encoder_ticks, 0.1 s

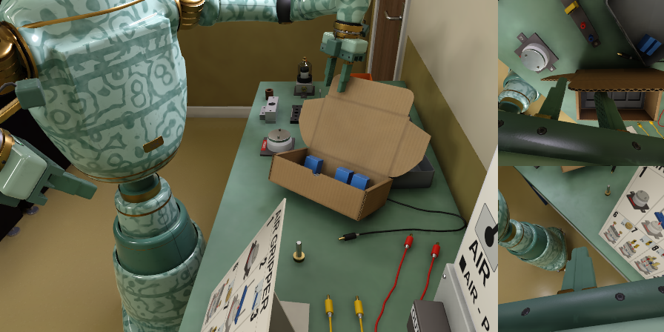R joints 67 60 -36 96 -110 122 -94, 452 -286 334, 0 62 -79, 100 1 0, 0. L joints 61 68 -45 98 -134 129 55, 430 396 228, -6 -21 -98, 97 -26 -1, 40. Torso joints 391. Base. Camera 906 -416 642, -58 57 -58, 74 67 -7
2806,2728,1635,3142,793,3437,976,0,2745,2822,1535,3159,523,3514,2678,40,391,0,0,2048

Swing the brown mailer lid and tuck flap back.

2806,2728,1635,3142,793,3437,976,0,2784,2803,1502,3184,477,3553,2700,40,391,0,0,2048
